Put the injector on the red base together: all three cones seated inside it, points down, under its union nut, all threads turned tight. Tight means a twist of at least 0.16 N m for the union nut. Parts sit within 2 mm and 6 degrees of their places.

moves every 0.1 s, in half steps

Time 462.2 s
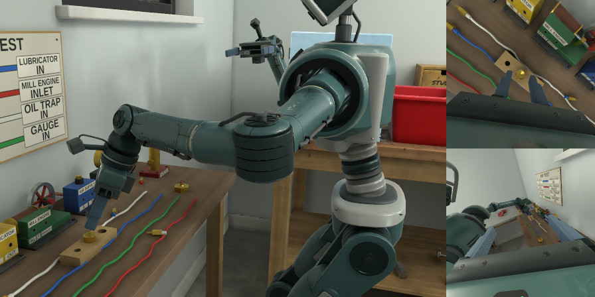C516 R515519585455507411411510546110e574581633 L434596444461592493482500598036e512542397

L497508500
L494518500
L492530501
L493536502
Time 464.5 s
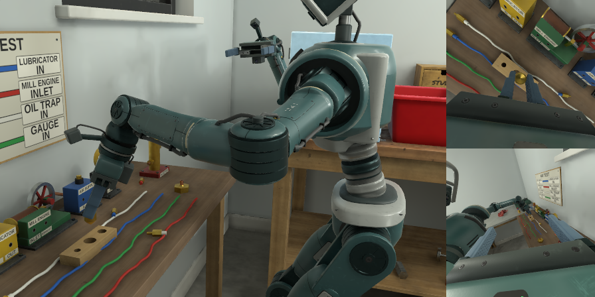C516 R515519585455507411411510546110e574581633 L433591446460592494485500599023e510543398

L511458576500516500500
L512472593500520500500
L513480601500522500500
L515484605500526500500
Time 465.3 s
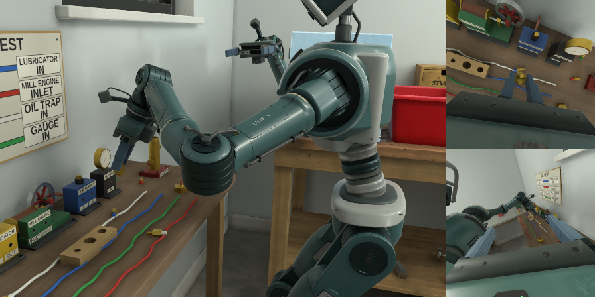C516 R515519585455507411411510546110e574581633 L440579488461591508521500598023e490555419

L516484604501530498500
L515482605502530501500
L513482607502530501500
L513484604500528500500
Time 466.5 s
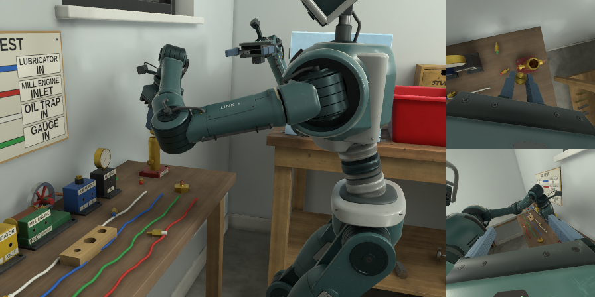C516 R515519585455507411411510546110e574581633 L451571554471592528570500572023e473552471

L508504549
L503502524
L501500508
L500500503
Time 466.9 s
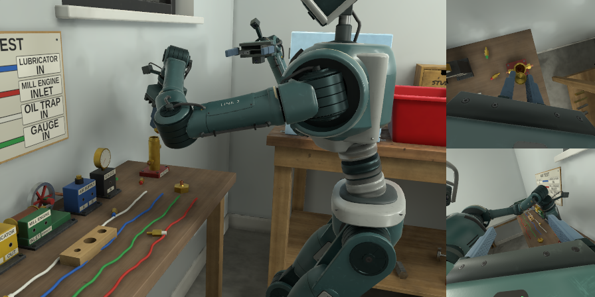C516 R515519585455507411411510546110e574581633 L452572561471591529571500570023e473551476

hold
hold
L493502505
L488506511
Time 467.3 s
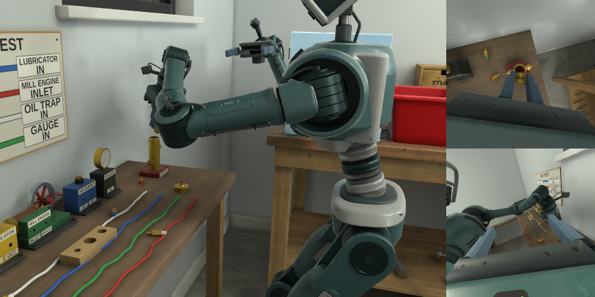C516 R515519585455507411411510546110e574581633 L452572562471591529571500570023e474551477

L484514515
L483522514
L488526508
L496524505500500500500
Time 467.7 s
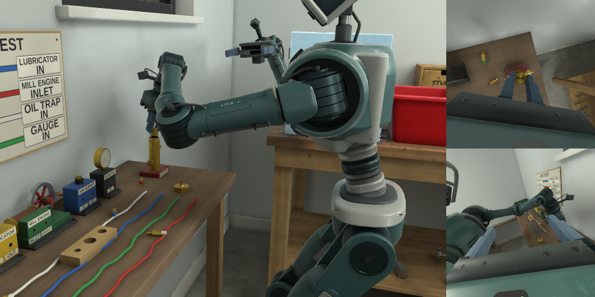C516 R515519585455507411411510546110e574581633 L448577565471591529571500570023e474552479

L500520500
L500516500
hold
hold
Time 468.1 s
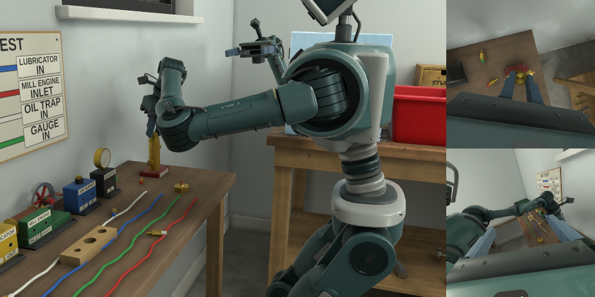C516 R515519585455507411411510546110e574581633 L448579565472592529571500570023e475554478

hold
L500498500500500500510
hold
hold
hold
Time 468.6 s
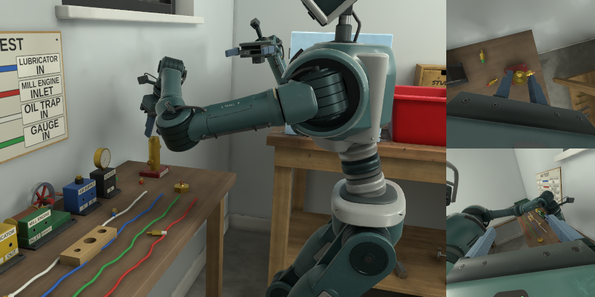C516 R515519585455507411411510546110e574581633 L448579565472592529571500570033e474554478

hold
L500502500
hold
hold
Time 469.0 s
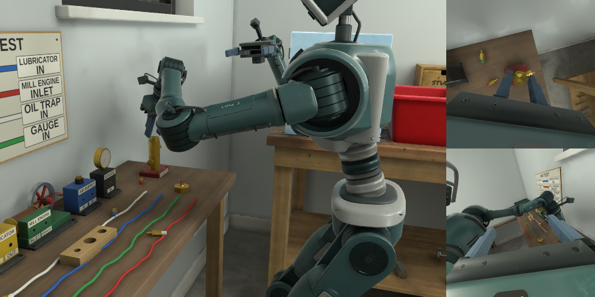C516 R515519585455507411411510546110e574581633 L448579565472592529571500570033e475554478

L500500500
hold
hold
L504490495
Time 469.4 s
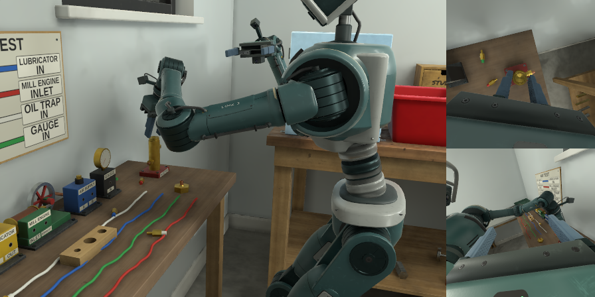C516 R515519585455507411411510546110e574581633 L448579565472592529571500571033e475554478

L509480489498498499500
L515478476497496497500
L525486466495494493506
L533508452491492489500
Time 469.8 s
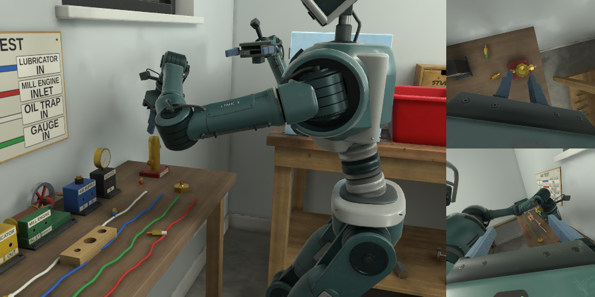C516 R515519585455507411411510546110e574581633 L452576560473593526569500572033e474553476

L541530443488488484511e499508467
L546546434483486480500e496494456
L550550430481484476506e494482449
L550552427483482474500e495480448
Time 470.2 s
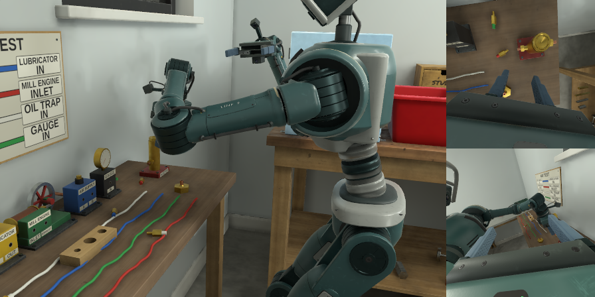C516 R515519585455507411411510546110e574581633 L461584546484598513562500579050e473552467

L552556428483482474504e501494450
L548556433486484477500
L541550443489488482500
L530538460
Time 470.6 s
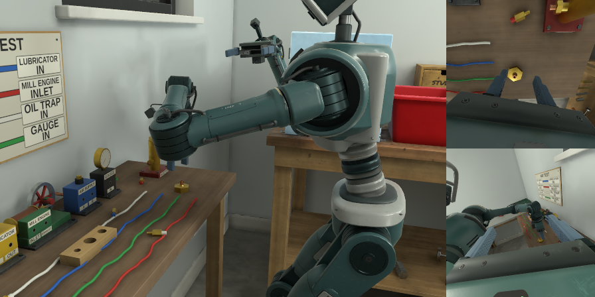C516 R515519585455507411411510546110e574581633 L471595532499600501552500586054e474554457

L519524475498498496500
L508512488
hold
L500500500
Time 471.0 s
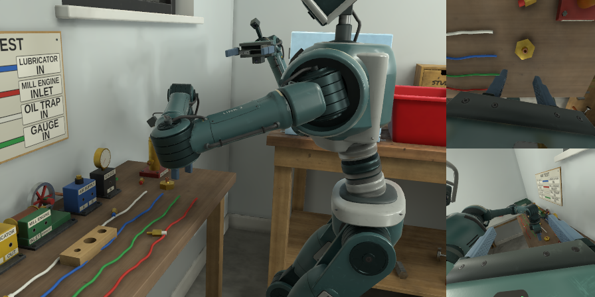C516 R515519585455507411411510546110e574581633 L473599528500600501551499586054e475556453

hold
L499498502
L489500506
L475500513
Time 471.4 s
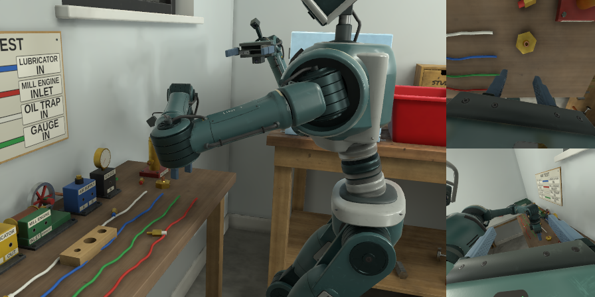C516 R515519585455507411411510546110e574581633 L473599529500600500551499586054e475555454

L456500523500502500500
L444500528500506500500
L449500525
L466500515
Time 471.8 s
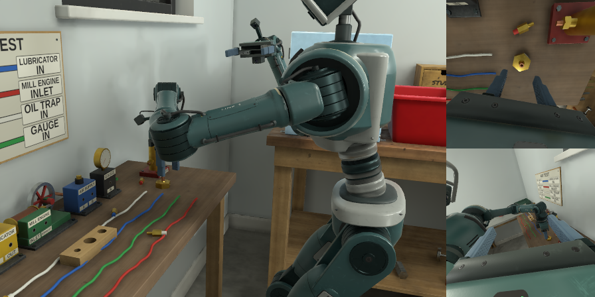C516 R515519585455507411411510546110e574581633 L462599534501600500553499585054e474554460

L483500507
L495498503
hold
L500500500
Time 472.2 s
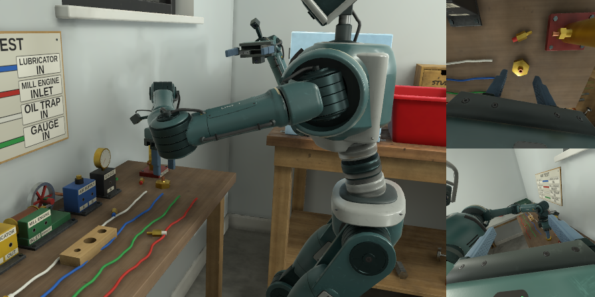C516 R515519585455507411411510546110e574581633 L460599535501600500553500585054e473553461

L500500500500502500500
hold
L500506500
L497518500
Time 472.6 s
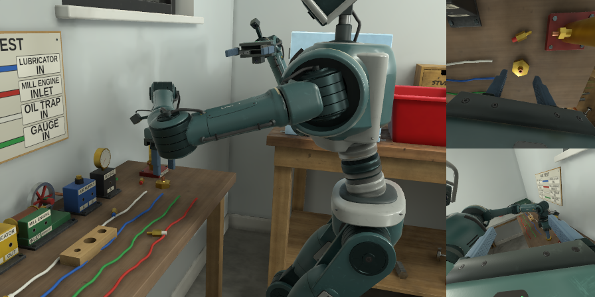C516 R515519585455507411411510546110e574581633 L460599535501600500554500584054e473553461

L496532502
L495546503
L496544502
L496532502
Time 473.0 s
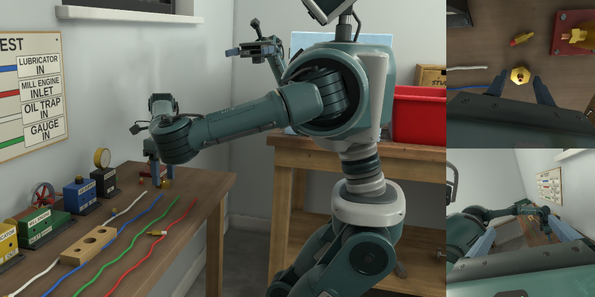C516 R515519585455507411411510546110e574581633 L459607536501600500554499584054e474557462

L499518502
hold
hold
hold
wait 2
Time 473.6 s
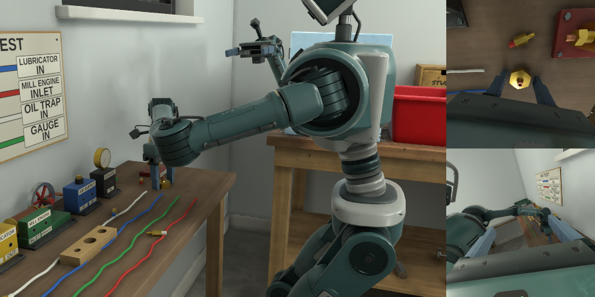C516 R515519585455507411411510546110e574581633 L459609536501600500554499584054e475558462

L500498497
hold
hold
hold
L500500500500500500476
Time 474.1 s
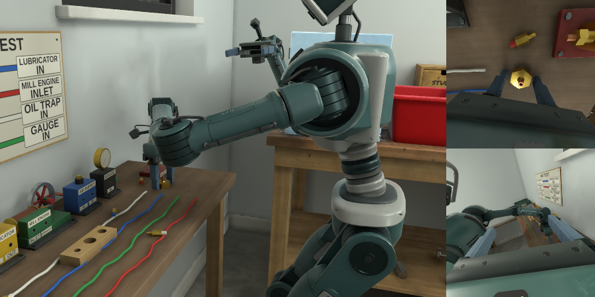C516 R515519585455507411411510546110e574581633 L459609536501600500554499584054e475557461

hold
hold
hold
hold
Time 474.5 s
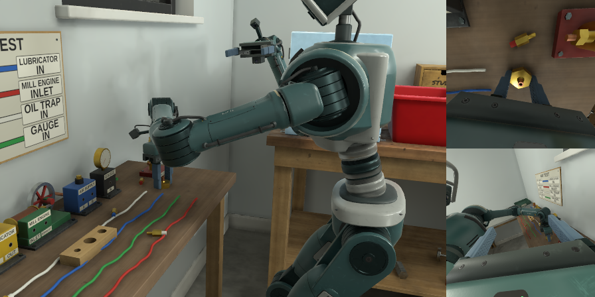C516 R515519585455507411411510546110e574581633 L459609536501600500554499584038e475557461

hold
L500494500500498500492
L500482500500496500500
L499462502500490500500
L500444503500478500500
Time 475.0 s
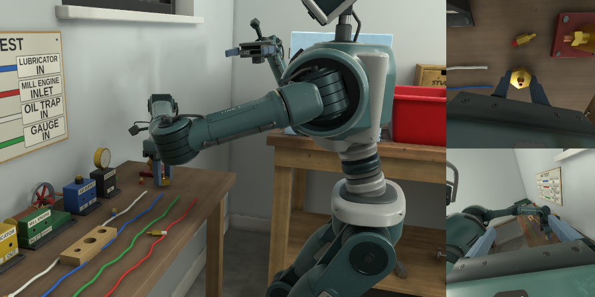C516 R515519585455507411411510546110e574581633 L459605536501600500551499586037e474556461

L500434506500468500500
L498436509500464500500
L498442511498464499500
L498448514498464499500e490462518
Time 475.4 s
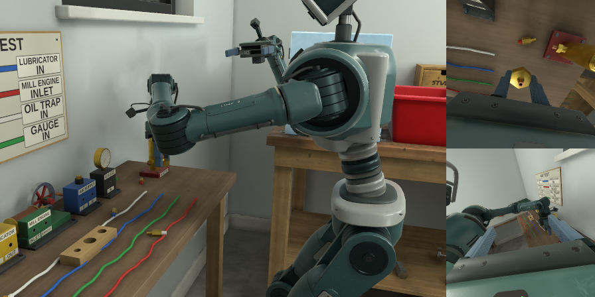C516 R515519585455507411411510546110e574581633 L459592537501600500528500596037e473551464

L497452519500464500500e490452512
L496456520500462500500e491450513
L496458523500462500500e494462522
L495462527500464500500e496466529
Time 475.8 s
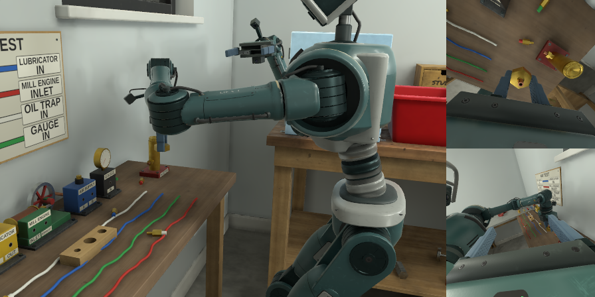C516 R515519585455507411411510546110e574581633 L458583541500600500500500600037e471541468

L495464530500464500500e498460527
L494468534500464500500e499462531
L491472537500464500500
L493476542500464500500
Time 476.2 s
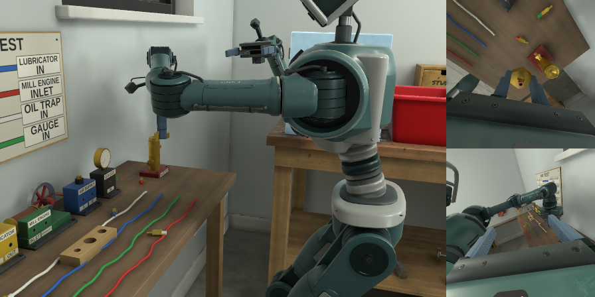C516 R515519585455507411411510546110e574581634 L457576549501600500474500596037e471534475

L492482546500464500500
L491490550500462500500
L490502555500464500500
L489512559500464500500
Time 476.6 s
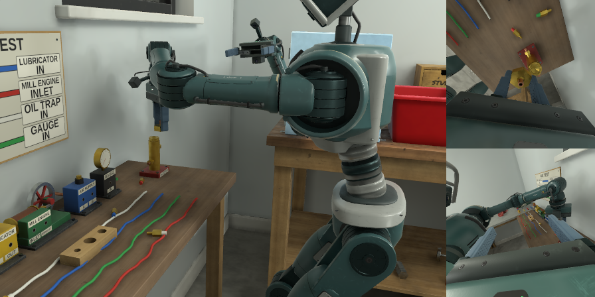C516 R515519585455507411411510546110e574581634 L455574559501600500448500586037e473532487

L489520552500470500500
L493520539502480501500
L494514522502490501500
hold
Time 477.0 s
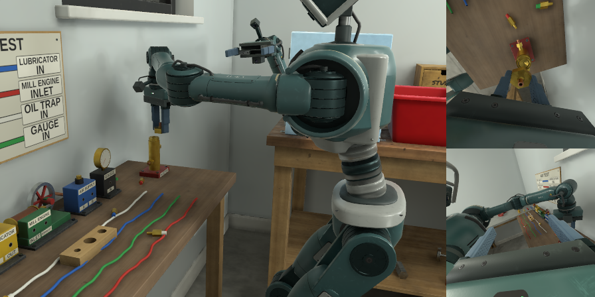C516 R515519585455507411411510546110e574581634 L454578568500600500435500576037e477533496

hold
hold
L492500493
L486502485
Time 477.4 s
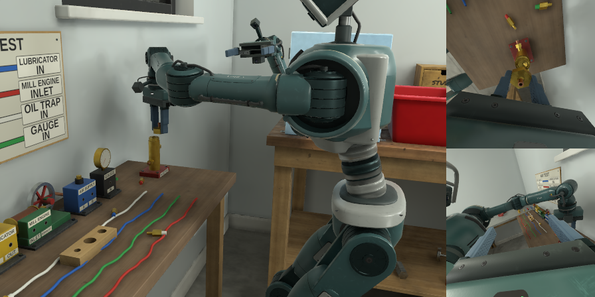C516 R515519585455507411411510546110e574581634 L453578568500600500435500576037e477533496

L481504479
L481508479
L488512487
L494514495
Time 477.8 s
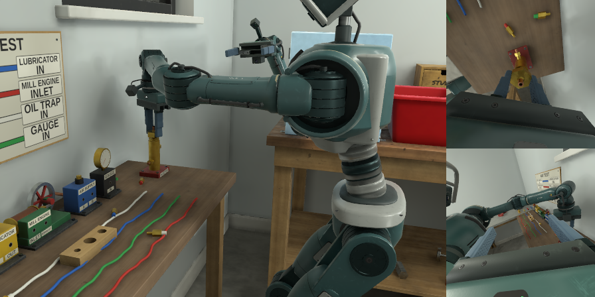C516 R515519585455507411411510546110e574581634 L449580564501600501435500576037e475534493

L498514499
L500510500
L500510500
hold
hold
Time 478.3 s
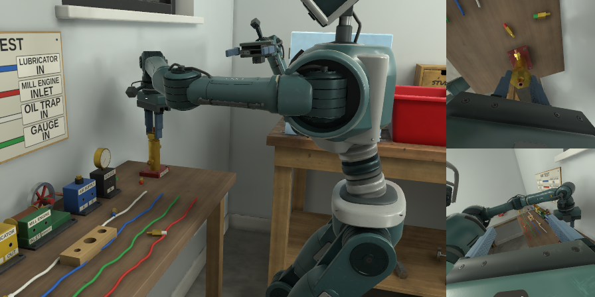C516 R515519585455507411411509546110e574581633 L449581564500600501435499576037e475534493

L500510500498520499500
L500508500498558499500
L502506501498586499500
L502504501500598500500
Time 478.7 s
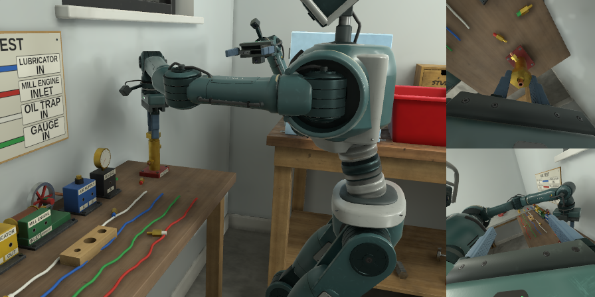C516 R515519585455507411411510546110e574581633 L449581564500600500474500597037e475534493

L502504501500598500500
L502504501500598500500
L503504500500598500500
L503504500500598500500
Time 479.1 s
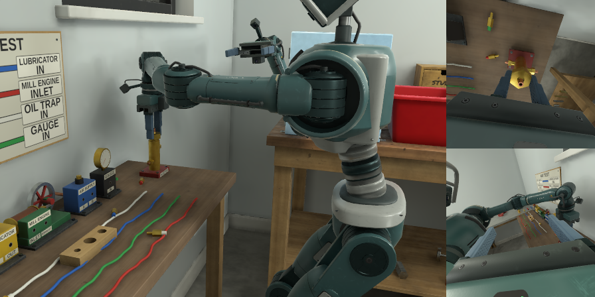C516 R515519585455507411411510546110e574581634 L449581564501600500544500590037e475533493

L500500500502598501500
L500500500502598501500
L500500500502598501500
L500502500502596501500
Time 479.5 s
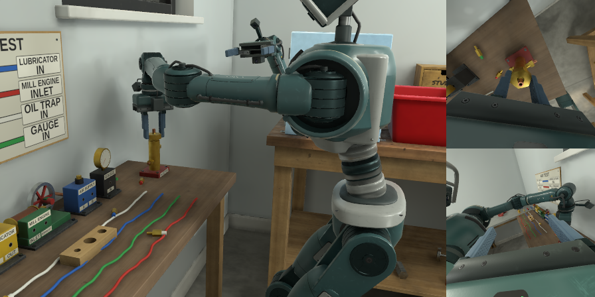C516 R515519585455507411411510546110e574581634 L449582564500600499592500539037e476533493

L500504500502596501500
L500506500502598501500
L500504500503598500500
L502504501503596500500
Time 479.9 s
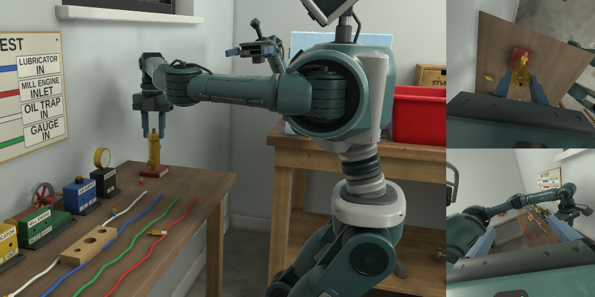C516 R515519585455507411411509546110e574581634 L449582564500600499595499470037e476532494

L502504501503596500500
L502504501503598500500
L503504500503598500500
L503502500503596500500
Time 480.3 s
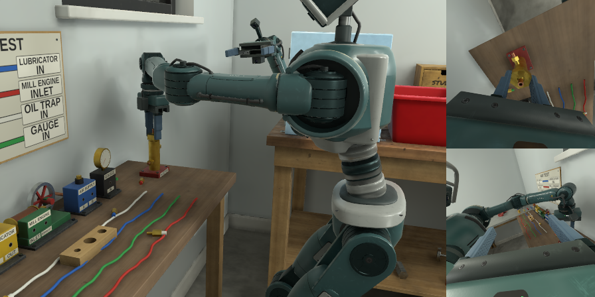C516 R515519585455507411411510546110e574581634 L449582564500600499552499415037e476532494

L503502500503596500500
L503504500503598500500
L503504500504598498500
L503504500504598498500
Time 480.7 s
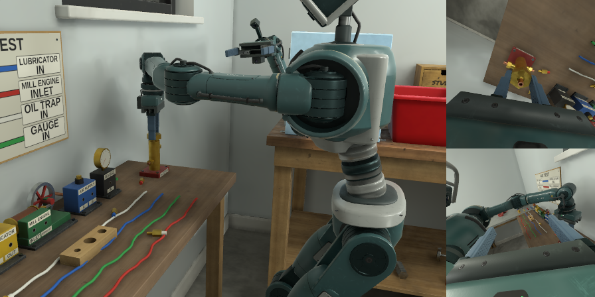C516 R515519585455507411411510546110e574581634 L449582564500600499484499401037e476531494

L503504500503596500500
L503504500503596500500
L503504500503598500500
L503504500501594498500
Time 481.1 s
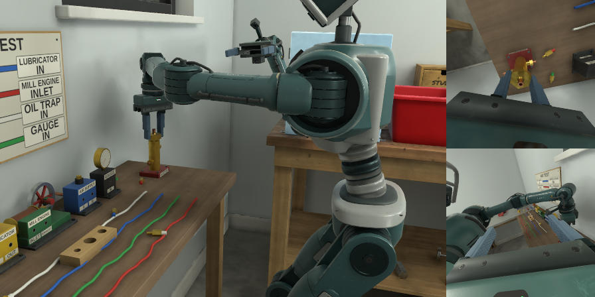C516 R515519585455507411411510546110e574581634 L449582564499600499424499436037e475531493

L501504498501562498500
hold
hold
hold
L500500500500500500500
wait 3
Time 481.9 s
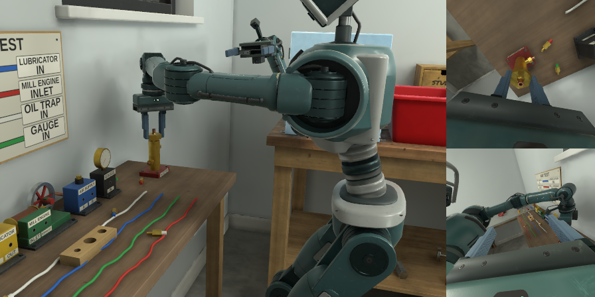C516 R515519585455507411411510546110e574581634 L449582564499600499413499451037e476531493

L500500500500500500512
hold
hold
hold
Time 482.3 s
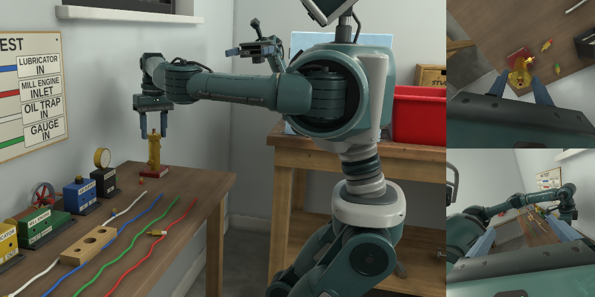C516 R515519585455507411411510546110e574581634 L449582564499600499413499451049e476531494

L500500500501486498500
L501502498501446498500
L501504498501408498500
L503504500501392498500
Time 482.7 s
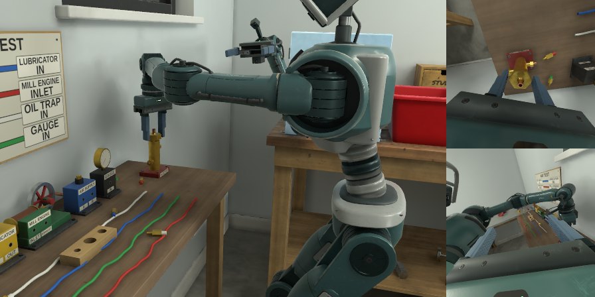C516 R515519585455507411411510546110e574581634 L449582564500600500443500418049e475531493

L500502500498390499500
L500500500498390499500
L500500500498390499500
L500500500500390500500
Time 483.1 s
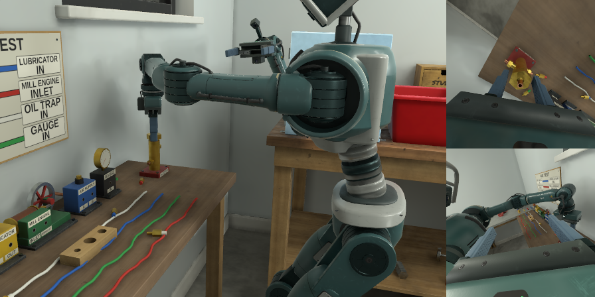C516 R515519585455507411411510546110e574581634 L449582564500600500511500401049e475531493

L500500500500392500500
L500500500500392500500
L500500500498390499500
L500500500498390499500
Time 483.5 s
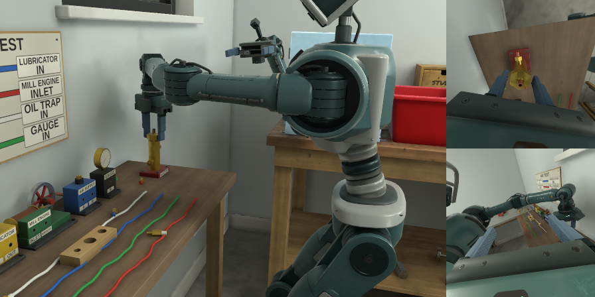C516 R515519585455507411411510546110e574581634 L449582564500600500585500447049e475532493

L500500500500390500500
L500500500500390500500
L500500500500390500500
L500500500498390499500
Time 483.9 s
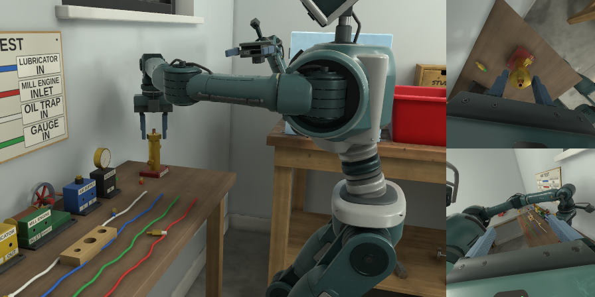C516 R515519585455507411411510546110e574581634 L449582564500600500597500524049e475532493

L500500500498390499500
L500500500500390500500
L500500500500392500500
L500500500500392500500
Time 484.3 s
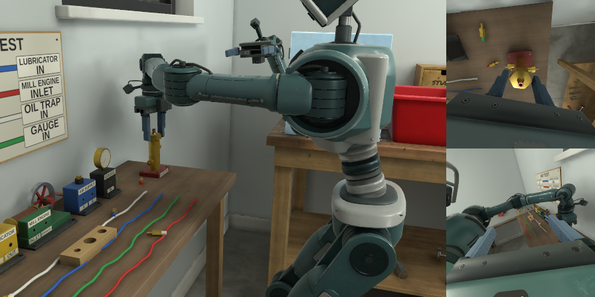C516 R515519585455507411411510546110e574581634 L449582564500600500550500587049e475532493

L500500500498390499500e500508500
L500500500498390499500
L500500500498390499500
L500498500500390500500
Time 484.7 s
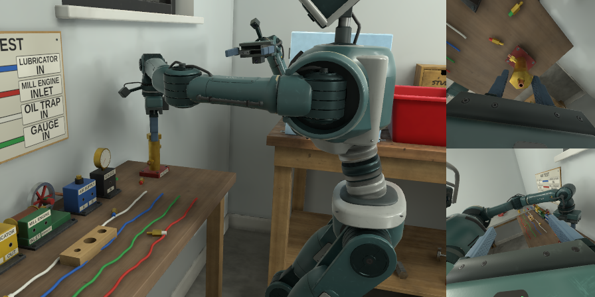C516 R515519585455507411411510546110e573581634 L449582564500600500482500598049e475533493

L500500500500390500500
L500502500498390499500
L500500500498404499500
L500500500500444500500
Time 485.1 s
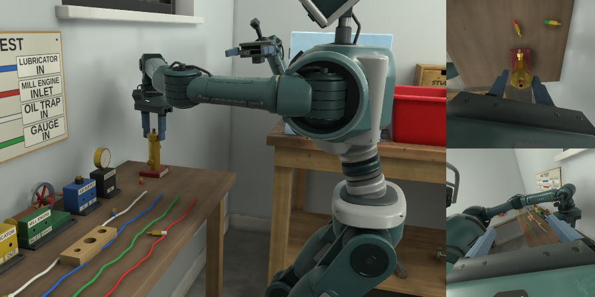C516 R515519585455507411411510546110e573581634 L449582564500600500415500553049e475533493

hold
hold
L500500500500500500481
hold
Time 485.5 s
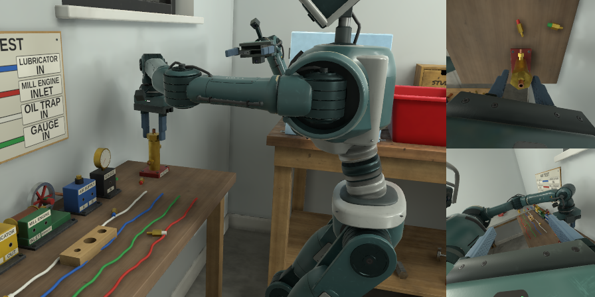C516 R515519585455507411411510546110e573581634 L449582564500600500414500551044e475533493

hold
hold
hold
hold
L501500498500514500492
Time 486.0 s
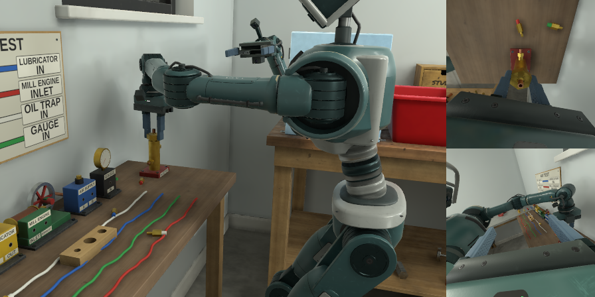C516 R515519585455507411411510546110e573581634 L449582564500600500414500551037e475533493

L501500498500554500500
L501500498500592500500
L501500498500608500500
L501500498500610500500
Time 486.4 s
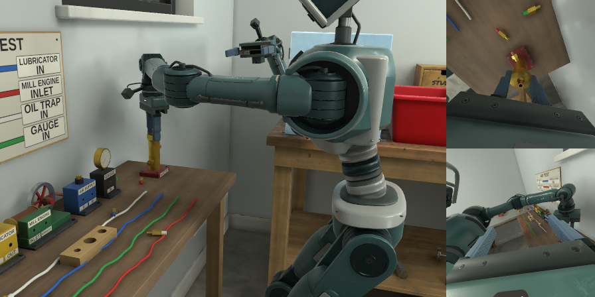C516 R515519585455507411411510546110e573581634 L449583564500600500462500593037e475533493

L501500498502610501500
L501500498502612501500
L501500498502612501500
L501500498502612501500
